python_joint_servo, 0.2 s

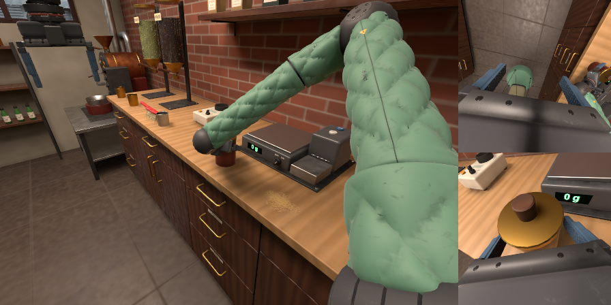R joints -42 131 17 117 48 -79 -49, 755 -564 979, 43 -75 -50, -87 -50 0, 110. L joints 122 11 -99 73 -59 96 -119, 810 -109 1293, 0 0 -100, 0 -100 0, 110. Torso joints 602. Camera 133 -63 1388, 67 -56 -48, -64 -77 0
right.servo_j([-0.726, 2.293, 0.305, 2.038, 0.832, -1.387, -0.864])
right.gripper.move(0.110)
left.servo_j([2.132, 0.196, -1.736, 1.274, -1.038, 1.683, -2.077])
left.gripper.move(0.110)
torso.move(0.602)

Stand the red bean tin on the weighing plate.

right.servo_j([-0.727, 2.293, 0.305, 2.036, 0.832, -1.385, -0.864])
right.gripper.move(0.072)
left.servo_j([2.131, 0.195, -1.736, 1.272, -1.038, 1.683, -2.078])
